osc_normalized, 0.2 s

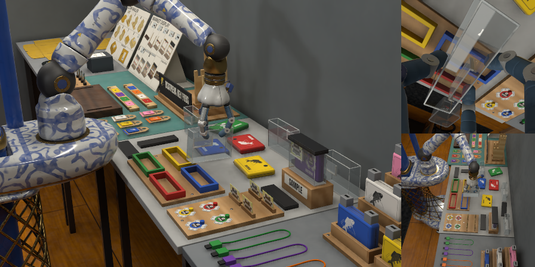R 451 -221 147, -8 3 -100, 8 -100 -3, 45, tips 0 -34 146, 25 15 145, -24 15 145. Base. Camera -216 -1772 780, 35 87 -35, 92 -39 -4

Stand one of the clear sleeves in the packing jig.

[-0.053, -0.030, 0.010, -0.041, 0.050, -0.439, 0.58, 0.000, 0.000, 0.000, 0.000, 0.000, 0.000, -0.007, -0.005, 0.005, 0.000, 0.000, 0.000]
